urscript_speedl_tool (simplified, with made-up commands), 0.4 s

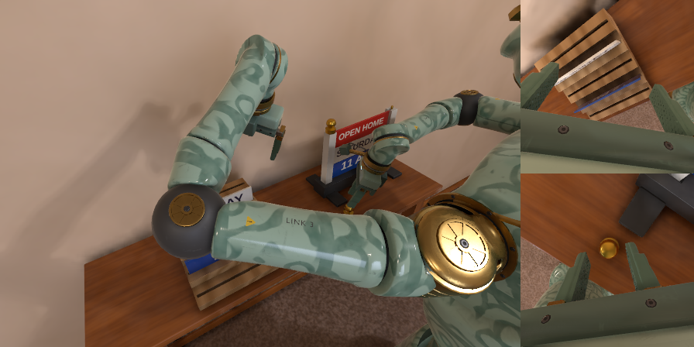R 224 565 585, -29 95 8, 29 1 96, 44. L -53 334 537, -21 94 27, 92 28 -28, 110. Base. Camera 638, -5 61 79, 100 8 0

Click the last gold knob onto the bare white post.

right: speedl(in_tool([-0.016, 0.001, 0.052, 0.00, 0.00, 0.00]), a=5)
right: rq_move(153)
left: speedl(in_tool([0.000, 0.000, 0.000, 0.00, 0.00, 0.00]), a=5)
left: rq_move(0)
set_base([0.000, 0.000, 0.000])
